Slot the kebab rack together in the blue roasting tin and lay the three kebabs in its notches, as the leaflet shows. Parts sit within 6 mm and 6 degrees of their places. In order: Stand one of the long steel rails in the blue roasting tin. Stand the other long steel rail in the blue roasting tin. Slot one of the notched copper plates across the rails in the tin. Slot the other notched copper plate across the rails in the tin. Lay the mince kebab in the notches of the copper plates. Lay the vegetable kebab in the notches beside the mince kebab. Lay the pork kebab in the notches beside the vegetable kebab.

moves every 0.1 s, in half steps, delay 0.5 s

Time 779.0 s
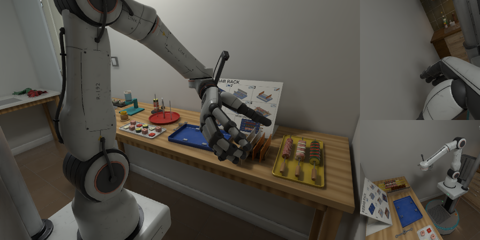C523 R540561366571544445439500421136t521485675i530648677m506649678r482650673l460647646e456484363

hold
B502496500
B507484500
B514470500
R508502498 B520459500
B523454500
B522454499
B518462499
B512473500
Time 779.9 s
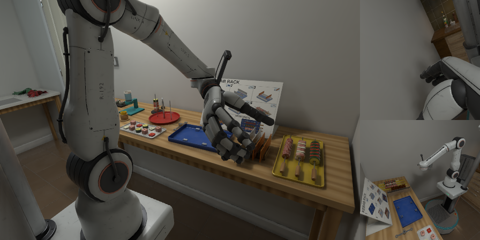C523 R544561366571544445439501421136t521485675i530648677m506649678r482650673l460647646e459484363

B505488500
hold
hold
hold
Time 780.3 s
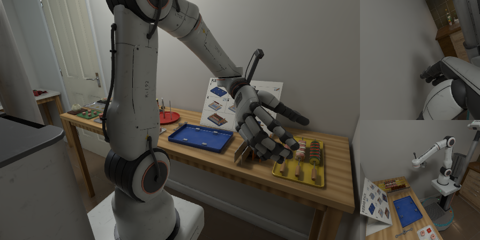C523 R567561364571544445438500421136t521484675i530648677m506649678r482650673l460647646e480484361

hold
R504486502500496502500t500501500i500499500m500498500r500498500l500499501
R508468506502492504500t500507501i500493501m500493500r500493500l500495503
R512440510504484506500t500512501i500488501m500488500r500488500l500492504
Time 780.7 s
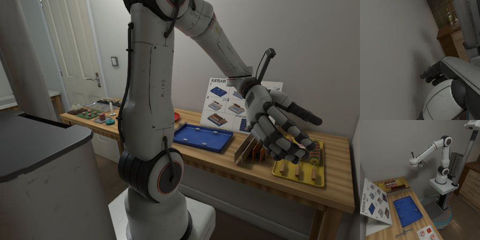C523 R572561363571544445438500421136t521484675i530648677m506649678r482650673l460647646e488484360

R516418514504476508500t500515501i500486501m500488500r500488500
R514404518502470512500t500513500i500488500m500488500r500488500l501493503
R514396522500464516500t500512500i500489500m500488500r500488500
R512396524496460518500t500512500i500490500m500488500r500488500l500495502
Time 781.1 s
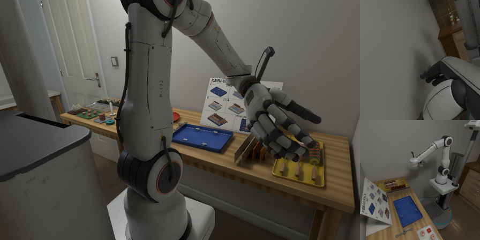C523 R573559364571545446440500420136t521486676i530647677m506648678r482648673l460646646e487483360

R512402526494458522500t500513500i500489500m500488500r500488500l500493503
R510414532492454526500t500511500i500489500m500488500r500488500l500488503
R508424538488452526500t500509500i500489500m500488500r500488500l500485502
R506438544484450528500t500509500i500488500m500488500r500488500l500486501
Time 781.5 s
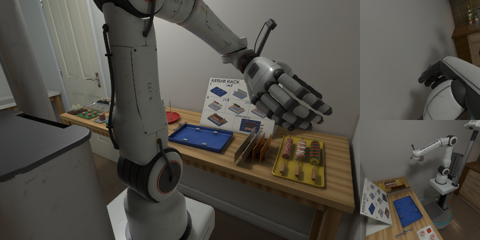C523 R576542368576553463457498410106t521504677i530629678m506632678r482632673l461637651e478482350

R508448548482448530500t500509500i500488500m500488500r500488500l500488500
R506462546482448530500t500509500i500487500m500488500r500488500l500488500
R504468546482448530500t500509500i500487500m500488500r500488500l500489500
R500476546480448528500t500509500i500486500m500488500r500488500l500488500
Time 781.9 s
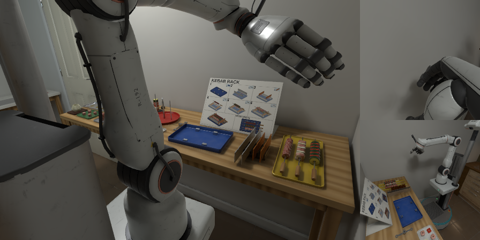C523 R578522376573567486491489401076t521518677i530615678m506616678r482616673l461624655e469483338

R500482546478446528500t500510500i500486500m500488500r500488500l500488500
R500486548478444526500t500511500i500493500m500488500r500489500l500488500
R498492548478444526500t500511500i500494500m500494500r500495500l500488500
R496496548478444526500i500498500m500499500r500496500l500494500
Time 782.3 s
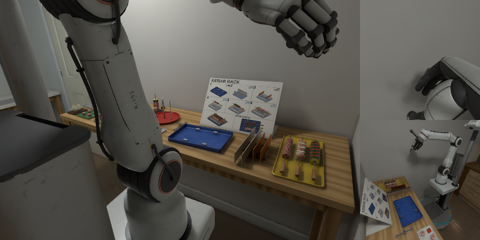C523 R579513387557582501533479408048t521530677i530599678m506600678r482600673l461607655e466484334

R498498548478444524500t501508498i500493498m500497499l500496500
R498500548480442520500t500502500i500499500m500498500
R496502548480442518500t500504499i500498499m500499499
R494504546482444518500t501514496i500494498m500497499
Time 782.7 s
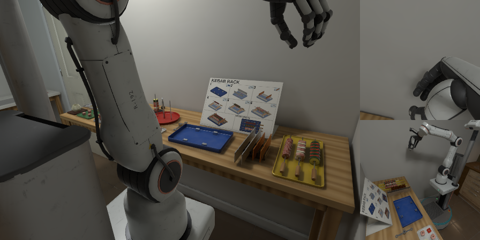C523 R578509398536593505571476434021t522542677i530585679m506584678r482585673l461591655e466484334

R496506546484446516500t500501500i500501500m500499500
R496506546484444514500t500506498i500498499m500498499
R496508546484444512500t499493503i500505502m500502501
R496510546486446510500t499495502i500503501
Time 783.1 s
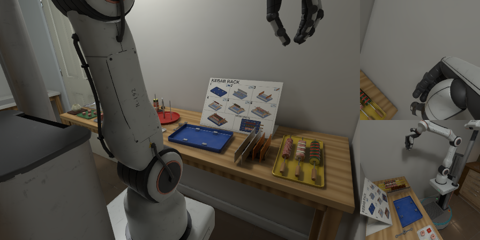C523 R576509408517599499595484475010t522550676i530580678m506582678r482582673l460586655e468483337

R496512544488446510500
R494512544488444510500i500501500
R494514544488442508500
R494516542490446508500
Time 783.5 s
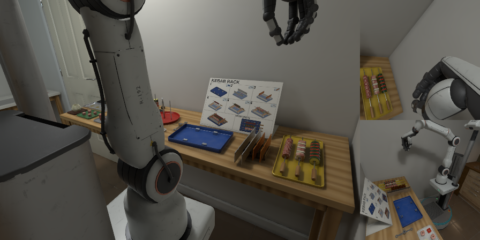C523 R574510416508599490599494514002t522556675i530579677m506580677r482582673l460585655e471482342

R494516538492446508500
R494516538496446506500
R494518538496444504500
R494520538496446504500
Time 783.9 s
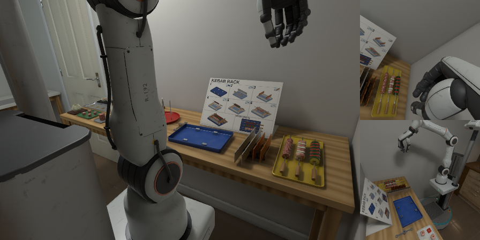C523 R573512427507598480581506559009t521551677i530582678m506582678r482582673l460585655e476482347

R494522536498444504500
R494522536500444504500
R494522534500446504500
R494524534502446502500
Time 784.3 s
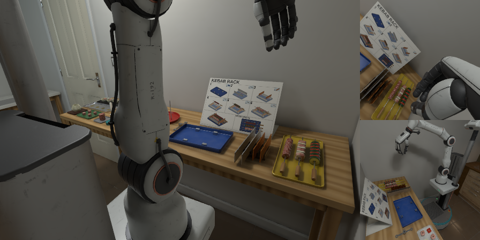C523 R572515436513597477548514587010t521551677i530582678m506582678r482582673l460585655e482482352

R492526532504446502500
R494524530506448502500
R494526528506448502500
R494528526506448500500
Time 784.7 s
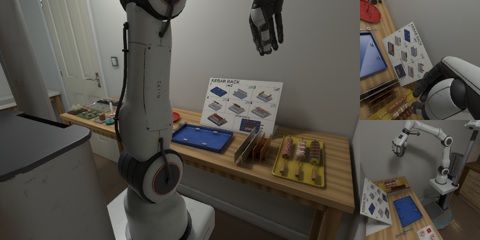C523 R571519445521596482507516598010t521551677i530582678m506582678r482582673l460585655e487483357

R496530526508446500500
R496532524510446500500
R496534520512448498500
R496532516512454498500
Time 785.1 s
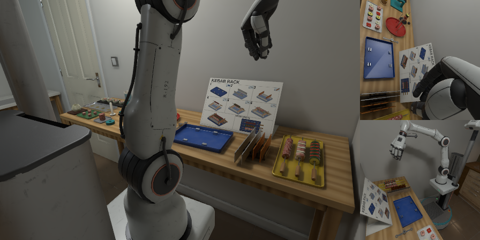C523 R570524453526596495467514593010t521551677i530582678m506582678r482582673l460585655e494485362

R498528512508462500500
R500516506504478500500
hold
hold
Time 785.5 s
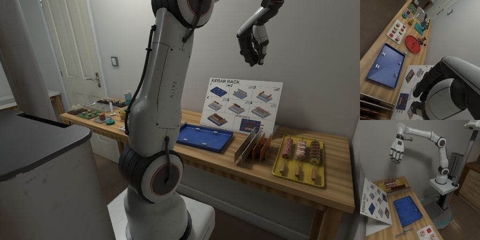C523 R569530460526596513431509572010t521551677i530582678m506582678r482582673l460585655e501487367

hold
hold
R496498496
hold
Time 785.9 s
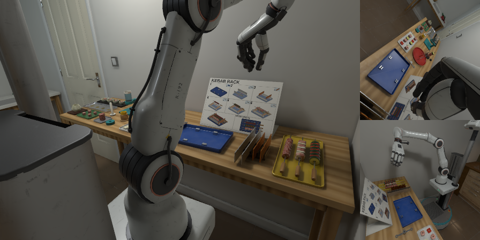C523 R569535463523594524417506555010t521551677i530582678m506582678r482582673l460585655e506490370

hold
hold
R498506500502492500500
R498510502504486500500
R500508500504490500500
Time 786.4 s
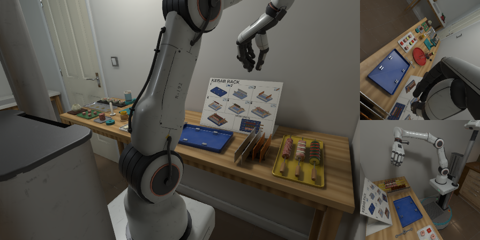C523 R569535463522594524417506555010t521551677i530582678m506582678r482582673l460585655e505490370

R500500498502496500500
hold
R498498498
hold
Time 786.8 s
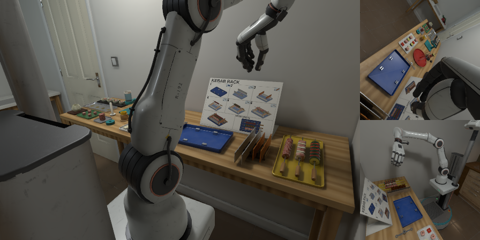C523 R568536463522594526415505552010t521551677i530582678m506582678r482582673l460585655e506490370

R498502498
R498510498e500512500
R498520498e500524500
R498528498e500532500
R500532498e500536500
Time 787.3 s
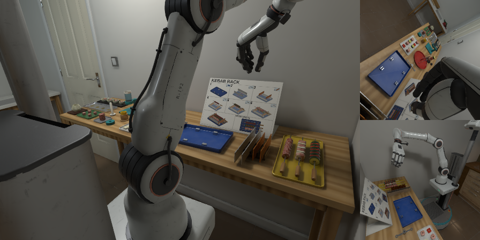C523 R569537463521594528413505549010t521551677i530582678m506582678r482582673l460585655e507490371

R500540496e500540500
R498548496e498540498
R498548498e498540500
R498542498e500542500
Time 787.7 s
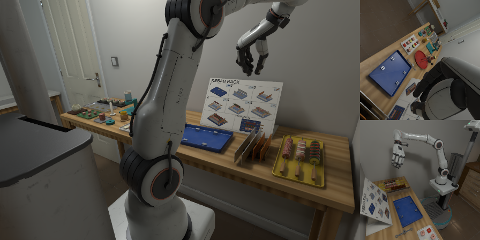C523 R568540464521594528413505549010t521551677i530582678m506582678r482582673l460585655e507493371

R498538498e500542500
R498538498e500542500
R500540498e500542500
R500540498e500540500
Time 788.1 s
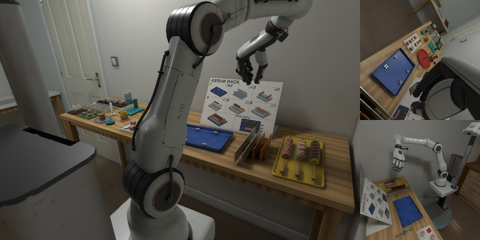C523 R568551463521594528413505549010t521551677i530582678m506582678r482582673l460585655e506501371

R498538498e500540500
R498540498e500540500
R498536498e500540500
R500536498e500540500
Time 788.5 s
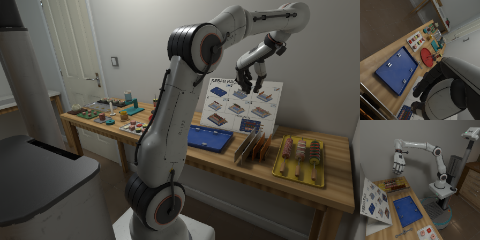C523 R568560463521594528413505549010t521551677i530582678m506582678r482582673l460585655e506510371

R500536498e500542500
R500538498e500542500
R498542498e500540500
R498540498e500540500
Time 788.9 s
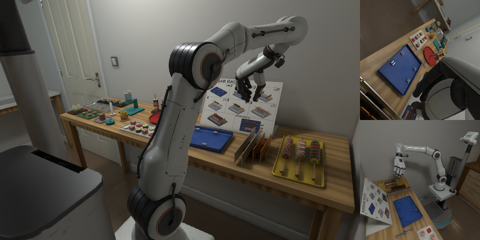C523 R568569463521594528413505549010t521551677i530582678m506582678r482582673l460585655e506519371

R498540498e500542500
R498538498e500542500
R498536498e500542500
R500538498e500540500
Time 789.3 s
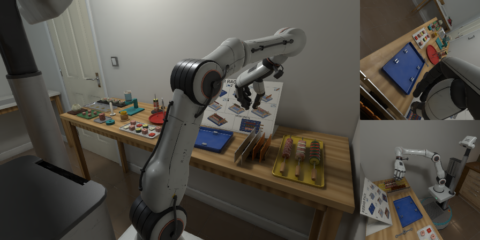C523 R569578463521594528413505549010t521551677i530582678m506582678r482582673l460585655e506528371

R500540498e500540500
R498536498e500540500
R498538498e500542500
R498540498e500540500
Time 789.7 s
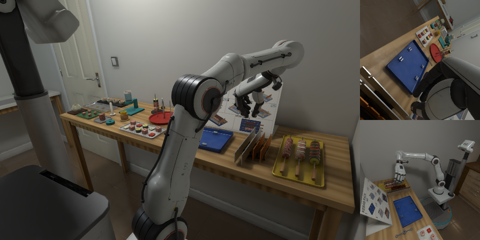C523 R568587463521594528413505549010t521551677i530582678m506582678r482582673l460585655e506537371

R500540498e500542500
R500536498e500542500
R500534498e500542502
R498530498e502542502
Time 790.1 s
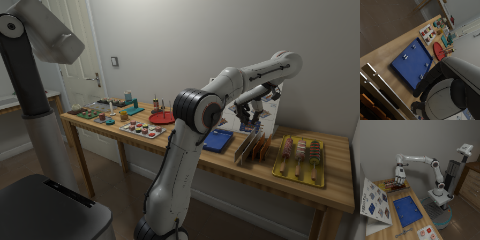C523 R568596463521594528413505549010t521551677i530582678m506582678r482582673l460585655e506546371

R498520498e500532502
R498512498e500518502
hold
hold
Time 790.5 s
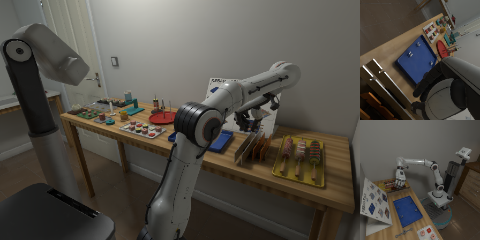C523 R569605463521594528413505549010t521551677i530582678m506582678r482582673l460585655e506556371

R498500500
R494510502
R490520502498498502500
R486526504
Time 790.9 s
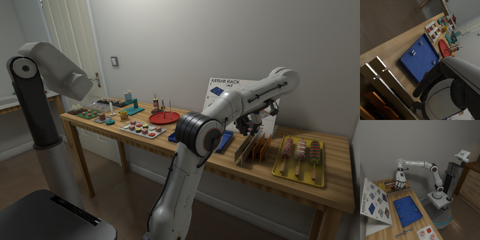C523 R568609463521594528413505549010t521551677i530582678m506582678r482582673l460585655e507563371

R486528504498498502500
R490526502
R494526500
R496524500
R496520500
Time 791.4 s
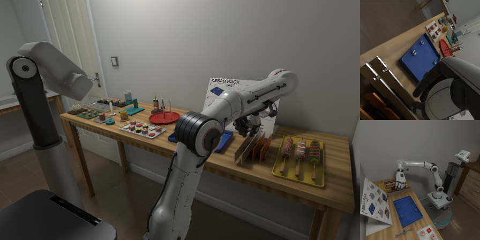C523 R567611464520594527413504549010t521551677i530582678m506582678r482582673l460585655e506562371

hold
hold
R500498498
hold
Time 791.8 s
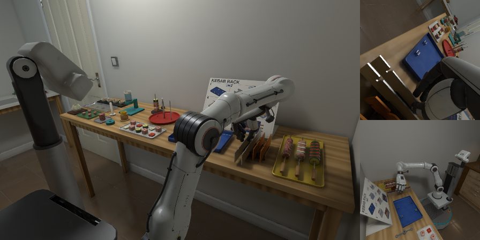C523 R565617465519595527412504548010t521551677i530582678m506582678r482582673l460585655e505562371

Rt500504500i500497500m500497500r500497500l501496500
R500498496t500506500i500495500m500495500r500494500l501494500
R502500496500500502500t500501500i500494500m500495500l500494500
R504500496i500494500m500495500r500495500l500495500
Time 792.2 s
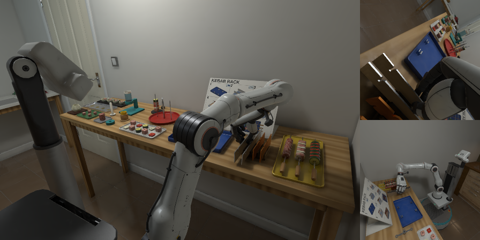C523 R565620465519595527412504548010t521551677i530582678m506582678r482582673l460585655e505562371

R504500496502498502500t501508497i500496498m500499499r500495500l500495500
Rt503525491i499490495m500496497
R500498498t504538484i498483491m500493495
Rt504537483i498479490m501491495r501495497
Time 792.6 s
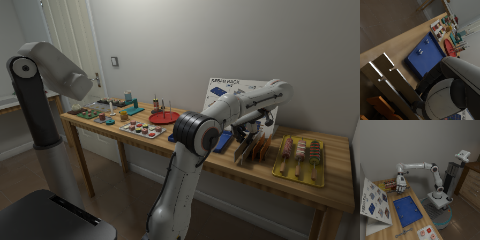C523 R565620465519594527412504548007t521552677i530580678m506580678r482581673l461583655e505562371

Ri499478490r501494497
Rr501493497
hold
R498496498
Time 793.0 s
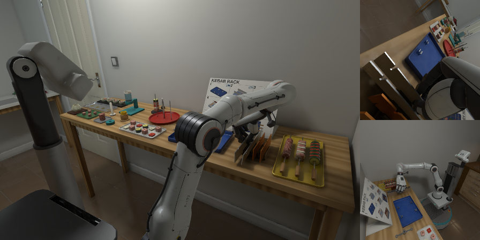C523 R566621464517595528412502547000t522557676i530577678m506576677r482573673l461575655e506563371

R498494498
hold
R498496498
hold
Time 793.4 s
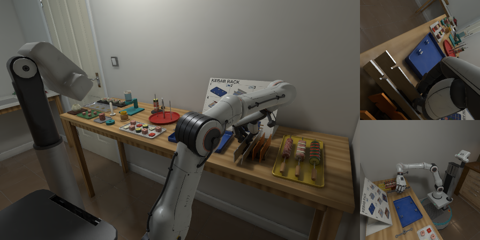C523 R566621465517595528412502547000t522559675i531577678m506576677r482573673l461575655e506563371

hold
R498478498
R498458500
R492438506
R484426516500504500500
R466434538500520500500t501535484i496477490
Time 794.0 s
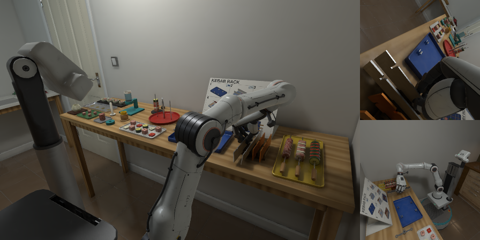C523 R566621465517595528412502547000t523558676i532577678m507575677r482573673l461575655e506563371

R448452558502536502500
R442476562502546502500
R448488556504550500500
R454494552506552500500
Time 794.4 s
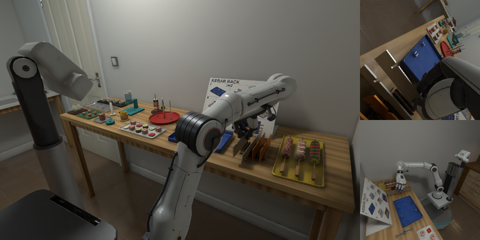C523 R566615465517595528412502547000t523559676i532577678m507575677r482572673l461575655e507563372

R456496548506554500500
R458496544506552500500
R460494544506552498500
R462494542506550498500
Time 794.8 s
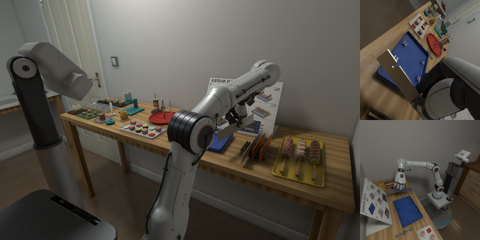C523 R558603474521595523422502563000t523559675i531578678m507575677r482572673l461575655e500561371

R462496542506548498500
R460496544506548498500
R460494548506548498500
R456496552506548498500
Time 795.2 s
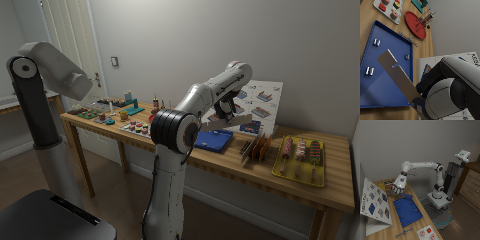C523 R547603486528595512457501590000t523559676i531578678m507575677r482572673l461575655e491558367

R454500554504548498500
R450514558504544498500t501534484i497476489
R450532562504536498500
R464542544502520498500
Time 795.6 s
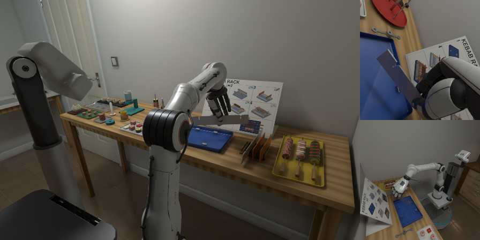C523 R539603495531595502495500600000t523559676i531578678m507575677r482572673l461575655e486557368

R482540520
R494524502t501533484i502475489r501498499
hold
R500496498
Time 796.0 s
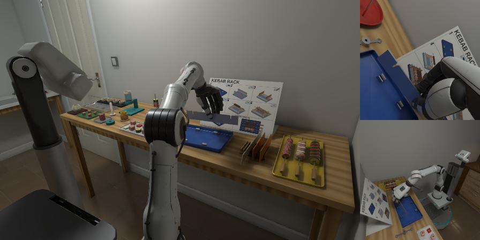C523 R530604507530595492531498595000t522559675i529578678m506575677r482571672l461575655e484560379

Rt497534484i493478490r501493496
hold
hold
R502498496
